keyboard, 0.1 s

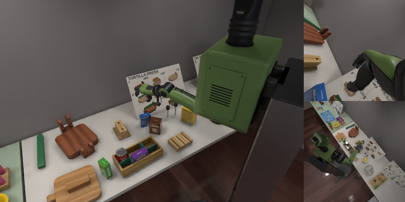R -79 707 1003, -24 85 47, -83 -43 35, 57, tips 15 11 124, 23 84 125, 6 84 125, -10 40 65. Base. Camera 1668, -2 59 81, 100 3 0

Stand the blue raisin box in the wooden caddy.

> d1 f9 s1 k3 e2 x10 thumb 0 8 0 index 0 -3 0 middle 0 -3 0 ring 0 1 -1
